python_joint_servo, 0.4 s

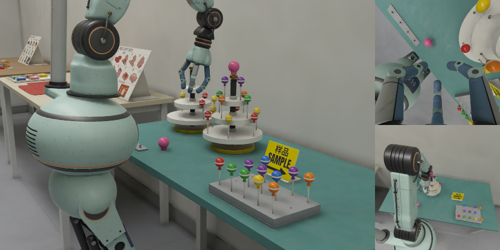R joints 2 19 122 9 48 58, 344 17 239, -22 12 -97, 37 -91 -20, 45, tips 0 -31 147, 27 15 147, -27 15 147. Torso joints 313. Base. Camera -503 -1315 499, 51 82 -24, 85 -53 0
arm.servo_j([0.032, 0.335, 2.129, 0.157, 0.831, 1.011])
arm.gripper.move(0.045)
arm.move_thumb(0.000, -0.031, 0.147)
arm.move_index(0.027, 0.015, 0.147)
arm.move_middle(-0.027, 0.015, 0.147)
torso.move(0.313)
base.move(0.000, 0.000, 0.000)

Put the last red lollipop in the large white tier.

arm.servo_j([0.265, 0.303, 2.226, -0.006, 0.799, 1.024])
arm.move_middle(-0.026, 0.015, 0.147)
